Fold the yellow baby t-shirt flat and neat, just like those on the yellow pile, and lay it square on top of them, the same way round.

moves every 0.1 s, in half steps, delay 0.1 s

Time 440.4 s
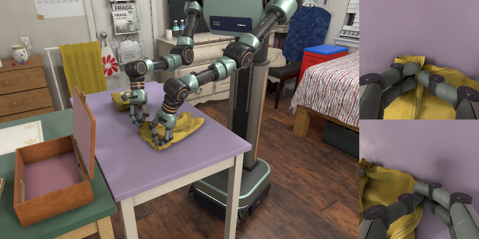C527 R456627491505593464420525555000t500498641i512502643m488506645e501575576 L476632465463593507424465555000t500507641i512492643m488491643e560562509

R513490491509498498500 L507498499504500507500t500504503i500498502m500498502
R515494490509498498500 L504498499502498509500t500507503i500495502m500496502
R515498490509498498500 L504498499505498509500t500508503i500494502m500494502
R515498490509498498500 L506498500505500509500t500506502m500496502
R516498488509498498500 L506498500504500507500
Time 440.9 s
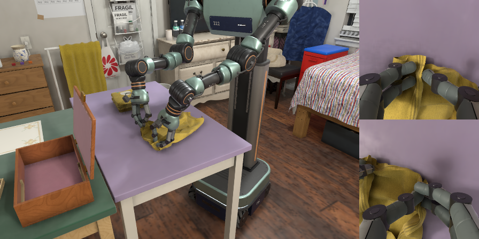C527 R459626488507596472420523555000t500498641i512502643m488506645e501570570 L476632464456589511426457553012t500515645i512486646m488486646e563565508

R518500487510498497500 L506498500504500507500t500500501m500499500
R516502488511498498500 L504496499505500509500t500496499i500502500m500502499
R516500488510498499500 L504498499505500509500t500492497i500505498m500505498
R516502488507498499500 L506498500505500509500t500488495i500509497m500509497
R513504491506498500500 L506498500507500508500t500489495i500509497m500509497
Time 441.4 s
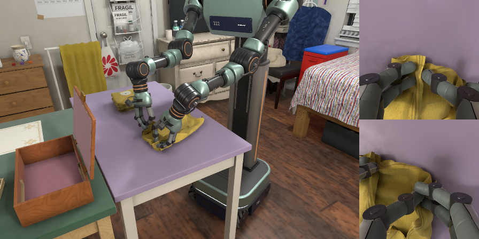C527 R464627485510598481419519556000t500498642i512502643m488506645e500564564 L477632464449585514430450550002t500509643i512489645m488490645e566567508

R512506492506500500500 L506498500507500508500i500507498
R512508492504500499500 L503496500504500507500t500495498
R510506494503498500500 L503498500504500507500i500504499
R510506497503498500500 L504498499505500509500t500494498i500505499m500505499
R509506498503500500500 L506498500507500508500m500506498
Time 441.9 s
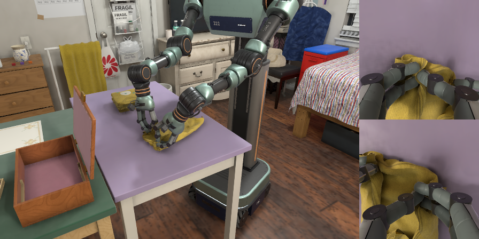C527 R466630482510598485419517556000t500498642i512502643m488506645e499559560 L478632463443580519434442548000t500506642i512493644m488492644e568568506

R507506499503500500500 L504498502505500506500i500505498
R504502499 L503498500502500506500m500505498
Lt500496499i500503499m500503499
L503498503500500500500t500498500i500502500m500502500
Lt500499500i500501500
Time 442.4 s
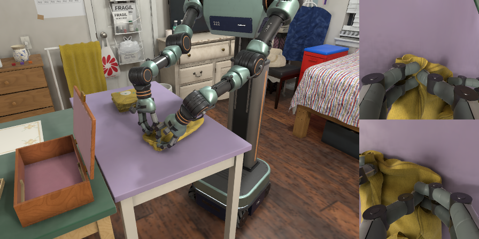C527 R467631481510599486419516556000t500498642i512502643m488506645e498557559 L478632463441578521436439546000t500506643i512492645m488492645e569568505

R501498504 Lt500500501i500501500m500501500
Lt500501501i500501500
R501498504 Lt500501501i500499500m500500501
R501498504
Lt500501500
Lt500501501i500500501
Li500500501
Lt500501501m500499500
Lm500500499
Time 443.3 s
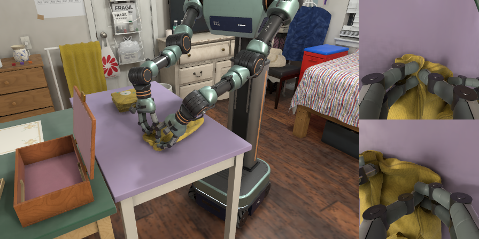C527 R467631482510599486419516556000t500498642i512502643m488506645e498557559 L478632463441578521436439546000t500509645i512491646m488492646e569568505

Lm500501500
R501498502 L500496500
R502498499 L499496498m500500501
R500498497 L497498497
R500498497 L497498497
R502500499 L499498496
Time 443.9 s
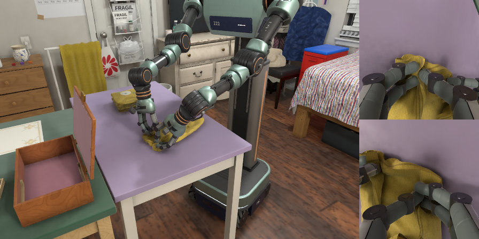C527 R467631481510599486419516556000t500498642i512502643m488506645e497555558 L477633462441578521436439546000t500509645i512491646m488492647e568566503

R502498499 L499496496
R502498499 L499496498
R503498500t500517490m500483491 L497498500
R506496498499500498500t500510495i500494497m500489495 L497496503t500501500i500499500m500499500
R510496497497500497500t500496501i500505501m500501499 L497494505499500498500t500505500i500496500m500495500
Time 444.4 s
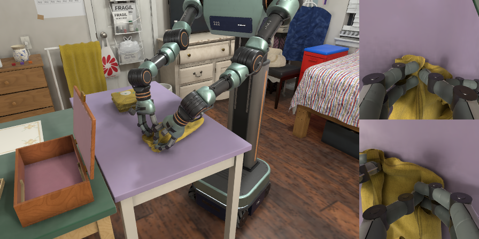C527 R467632479510598486419516556000t500498642i512502643m488506645e495551556 L476632461441578521436439546000t500509645i512491646m488492647e567564502

R513496500497500497500t500489503i500510503m500507501 L497496508t500506500i500495500m500494500
R511496501496500498500t500486504i500511503m500510501 L498494507499500498500
R508496501495500497500t500486504i500509502m500510501 L500494506499500498500t500505500i500495500m500495500
Rt500491502i500508501 L500494506499500498500t500505500i500495500m500494500
R503496503497500497500t500496500 L500492503499500498500
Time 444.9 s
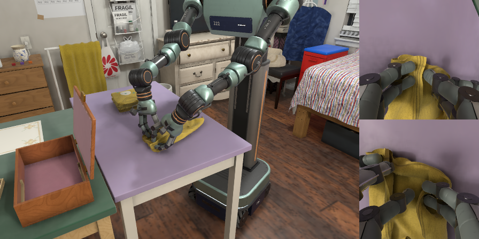C527 R469632478513598483419520555015t500482646i512514646m488516646e496553557 L475632462442579520435440547014t500516645i512485646m488486647e566564503

R503496503496500495500t500497499i500506500m500504500 L503492503499500498500t500504500i500496500m500495500
R504494505i500504500 L503490503499500498500
R504492505497500497500t500497500i500504500m500503500 L503490503497500500500t500503500i500497500m500497500
R501490504495500497500 L506486500496498498500
R498488507495502497500i500502500m500502500 L510486499496498498500t500502500i500497500m500498500
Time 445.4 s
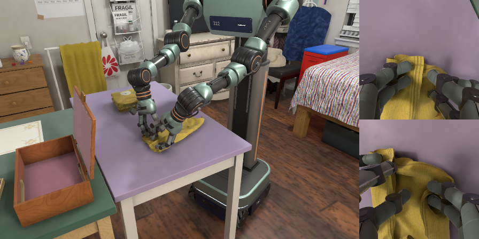C527 R469631478516597480420525555024t500479645i512520646m488520646e496556558 L475630461443580518434442548023t500521645i512481646m488480647e566565504

R497484508495502497500t500499500 L511482498m500498500
R492478509495500497500t500498500i500502500m500502500 L515480495497500500500t500502500i500498500m500497500
R491474511495500497500 L516480494496498498500m500498500
R489474512495502497500t500498500 L516480494t500502500i500498500m500498500
R489476512492502497500i500501500m500501500 L516480494498498501500
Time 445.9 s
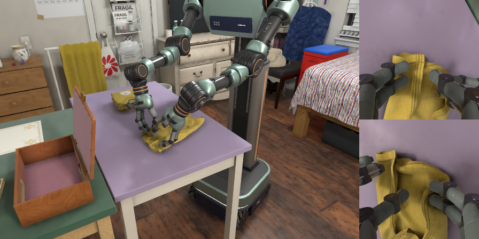C527 R467625479519595475422530554028t500477645i512522647m488522646e497561562 L479625460444581515433444548028t500523645i512478646m488478647e569569506

R488478513489502496500t500499500i500501500m500501500 L517480496m500499500
R488478513488502495500m500501500 L520478496497498503500t500501500
R485478513488504495500t500499500i500501500m500501500 L523478496t500501500i500499500m500499500
R483478514488504495500i500501500m500501500 L524478498
R482478513486504496500t500499500i500502500m500502500 L524478498500498503500t500501500i500499500m500499500
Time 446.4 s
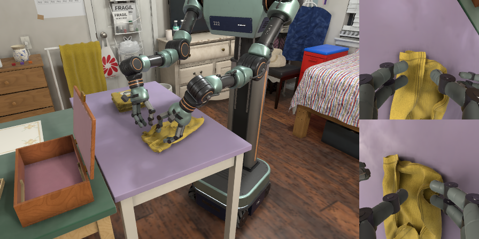C527 R462619482522591464425539553031t500475645i512523647m488523647e496567569 L484620458442581513433444548031t500525646i512476647m488476647e574573508

R480478514485504495500t500499500i500501500m500501500 L527476498i500499500m500499500
R478476514485502495500t500499500i500501500m500501500 L530476498500498503500t500501500i500499500m500499500
R476478515488502495500t500499500i500501500m500501500 L531476497497500503500t500501500i500499500m500499500
R479480513488504495500 L527480498498500501500
R489488509 L514486498
